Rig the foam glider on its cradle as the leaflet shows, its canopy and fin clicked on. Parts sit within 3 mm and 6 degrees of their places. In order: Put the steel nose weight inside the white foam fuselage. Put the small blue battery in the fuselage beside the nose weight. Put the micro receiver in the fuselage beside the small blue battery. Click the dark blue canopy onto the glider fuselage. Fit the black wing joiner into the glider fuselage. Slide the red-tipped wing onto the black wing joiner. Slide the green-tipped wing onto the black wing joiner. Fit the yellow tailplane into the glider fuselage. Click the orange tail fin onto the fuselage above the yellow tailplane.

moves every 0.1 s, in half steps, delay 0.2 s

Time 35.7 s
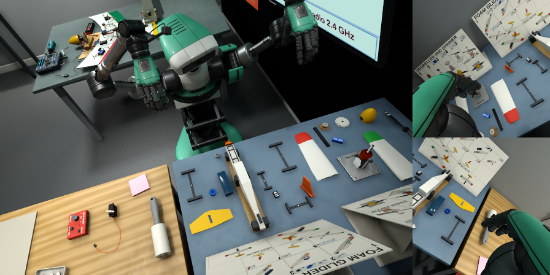C553 R441632398500600500527500404096t515488623i521606624m504606625r487607622l472604602e372640434 L556620421500600500472500596096t515512623i521394624m504394625r487393622l472396602e562642489

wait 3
R500502500e494494501 L500502500e505498505
Re490490502 Le510494510
R500500500e487486505 L500500500e513490512
Re487486505 Le513490514
Re485484505 Le513490516
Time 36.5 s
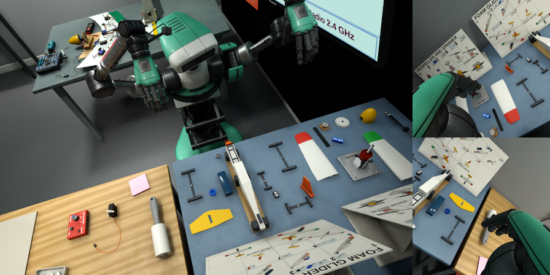C553 R441632398499600500527500404096t515488623i521606624m504606625r487607622l472604602e371638435 L556620421500600500472500596096t515512623i521394624m504394625r487393622l472396602e564641490

Re483480506 Le514486518
Re481476508 L500502500e515484521
R500502500e480474510 L500502500e515482523
Re480474510 Le515480523
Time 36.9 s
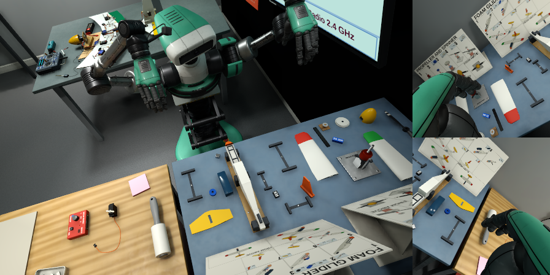C553 R441632398499600500527500404096t515488623i521606624m504606625r487607622l472604602e368634436 L556620421500600500472500596096t515512623i521394624m504394625r487393622l472396602e566638494

Re480470510 Le513478526
Re480468512 Le514476528
Re480466512 Le512474528
Re480466512 Le512472528
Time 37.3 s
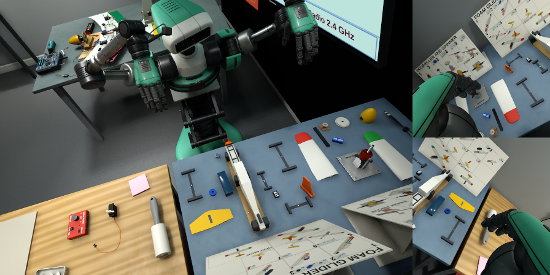C553 R441633398499600500527500404096t515488623i521606624m504606625r487607622l472604602e364628438 L556620421500600500472500596096t515512623i521394624m504394625r487393622l472396602e569633499

Re482464514 Le510470529
Re482466514 Le508470529
Re486468511 Le507472525
R500500498e486468511 Le507472523
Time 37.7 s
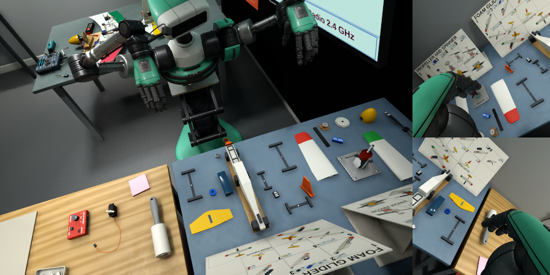C553 R441633398499600500528500404096t515488623i521606624m504606625r487607622l472604602e360621441 L556620421500600500472500596096t515512623i521394624m504394625r487393622l472396602e571627505

Re486466511 Le505470524
Re488466511 Le505470525
Re488466511 L500498502e505470524
R500498500e488464511 Le505468524
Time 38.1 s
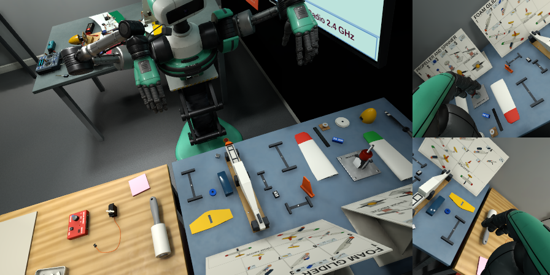C553 R441633398499600500528500404096t515488623i521606624m504606625r487607622l472604602e358614443 L556620421500600500472500596096t515512623i521394624m504394625r487393622l472396602e573622510

Re490462510 Le503466524
Re490462510 Le503466524
Re490464510 Le502466522
Re492464510 Le502466520
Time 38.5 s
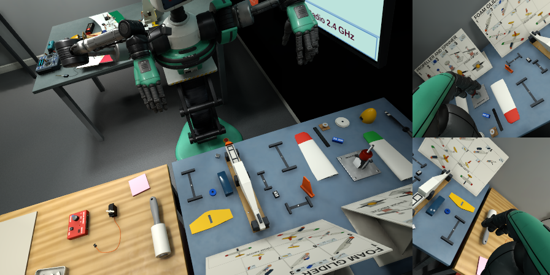C553 R441632398499600500528500404096t515488623i521606624m504606625r487607622l472604602e356607445 L556620421500600500472500596096t515512623i521394624m504394625r487393622l472396602e573615514

R498500500e491466508 Le502468518
Re493470507 L500498500e501472514
R500498500e495476505 L500498500e500476512
Re496482503 Le500482510
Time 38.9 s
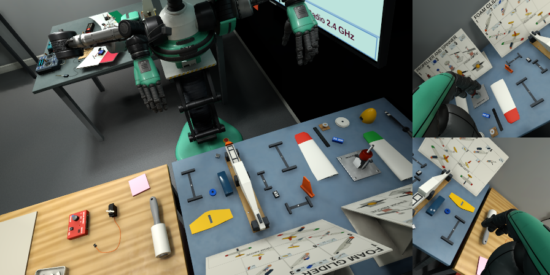C553 R441632398499600500528500404096t515488623i521606624m504606625r487607622l472604602e354600447 L556620421500600500472500596096t515512623i521394624m504394625r487393622l472396602e574608518

Re496482503 Le500482508
R500498500e496484503 L498498500e501484506
Re498488502 Le501488504
hold
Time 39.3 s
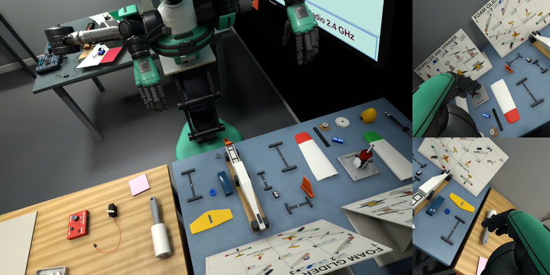C553 R441632398499600500528501404096t515488623i521606624m504606625r487607622l472604602e354596448 L556620421500600500472500596096t515512623i521394624m504394625r487393622l472396602e574605520

Re498496502 Le500496502
R500496500 L502496500
hold
hold
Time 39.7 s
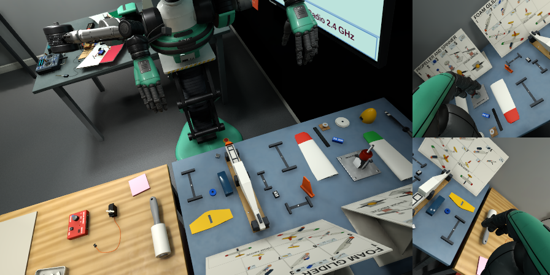C553 R441632398499600500528500404096t515488623i521606624m504606625r487607622l472604602e354595448 L556620421500600500472500596096t515512623i521394624m504394625r487393622l472396602e574604520

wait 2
Li499500500m500507500r500502500
Li497500500m500533494r500520501l501508504
Li495500500m501555473r501551487l503537506
Li495500500m502550457r502562457l507561486
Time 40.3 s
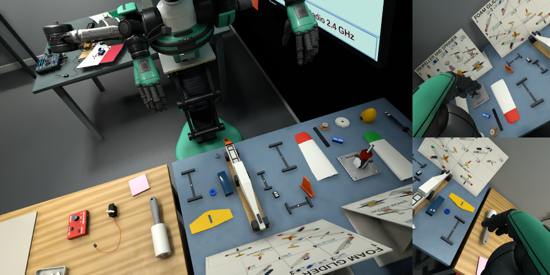C553 R441632398499600500528500404096t515488623i521606624m504606625r487607622l472604602e354595448 L556620421500600500472500596096t515512623i520394624m504406625r487399622l472397603e574604520

Lm502527461r502541448l506553460
Lr502514463l504526456
Lm501503492r501501487l500503474
Lm500500495l500500492
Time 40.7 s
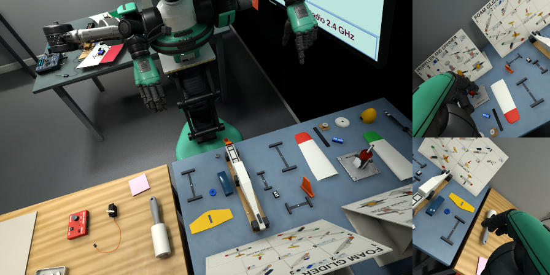C553 R441632398499600500528500404096t515488623i521606624m504606625r487607622l472604602e354595448 L556620421500600500472500596072t515512623i515395624m506456580r490460572l479462571e574604520

Lr500500496l501500495
Ll500500496
Lm500500499r500500498l500499497
Lr500500499
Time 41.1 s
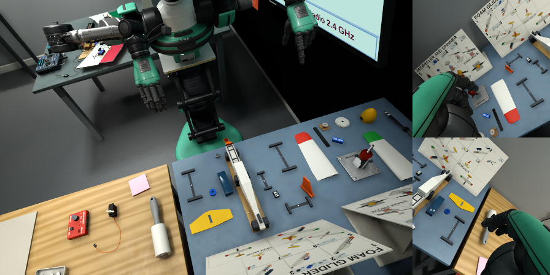C553 R441632398499600500528500404096t515488623i521606624m504606625r487607622l472604602e354595448 L556620421500600500472500596072t515512623i515395624m506456575r490460567l479462560e574604520

hold
L498500500t500498501i500506502
L485510497500502502500t500493502i500513502
L468526494500508502500t500488501i500516501
L451546490499520504500t500487501i500512500
L438558484500534508500i500509500
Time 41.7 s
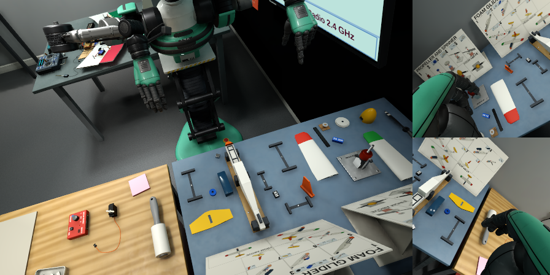C553 R441632398499600500528500404096t515488623i521606624m504606625r487607622l472604602e354595448 L554621421499600500473500596063t515508624i515405626m506456574r490460566l479461559e574604520

L431564484500546512500i500511500
L431562484501552514500t500496499i500511500
L436558485503554514500t500492499i500511499
L439554484503556514500t500491500i500505500e496512470
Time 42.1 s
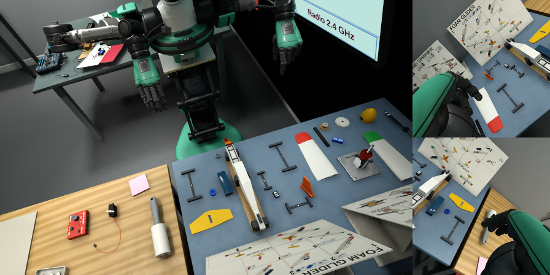C553 R441632398499600500528500404096t515488623i521606624m504606625r487607622l472604602e354595448 L542633418494600501497499600044t515496625i515419626m506456574r490460566l479461559e575608518

L441550483505556513500t500491500i500505500e492508461
L444550485505556513500t500490500i500504500
L446550485506556511500t500490500i500504500
L448548484506554511500t500498499i500504499
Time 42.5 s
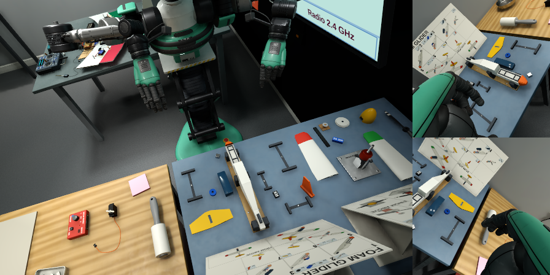C553 R441632398499600500528500404096t515488623i521606624m504606625r487607622l472604602e354595448 L529644415487599508535497594029t515486625i515427625m506456574r490460566l479461559e573611510

L448546484508554511500t501482496i502521495m500500498r500499498l500500499
L446546485510554508500t500497500i500501500m500500501r500499500l501500500
L444546485510556508500t501484497i502512497m500500499r500500499l500500499
L444550485509556506500t500505501i499489502m500500501r500500501l500500501e451520420
